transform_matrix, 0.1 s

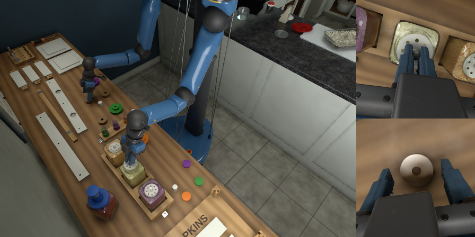R 556 -330 913, 34 -6 -94, -18 -98 0, 74. L 647 304 1060, 34 4 -94, 12 -99 0, 11. Base. Camera 804 764 1913, -43 -45 -78, -74 67 1
right matrix: 0.923 -0.178 0.340 0.556 -0.167 -0.984 -0.061 -0.330 0.346 -0.001 -0.938 0.913; gripper: 0.074
left matrix: 0.932 0.115 0.343 0.647 0.108 -0.993 0.041 0.304 0.345 -0.001 -0.938 1.060; gripper: 0.011
base: 0.000 0.000 0.000

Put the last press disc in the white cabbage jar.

right matrix: 0.923 -0.178 0.340 0.556 -0.167 -0.984 -0.061 -0.330 0.346 -0.001 -0.938 0.907
left matrix: 0.932 0.117 0.342 0.647 0.109 -0.993 0.043 0.304 0.345 -0.003 -0.939 1.057; gripper: 0.008
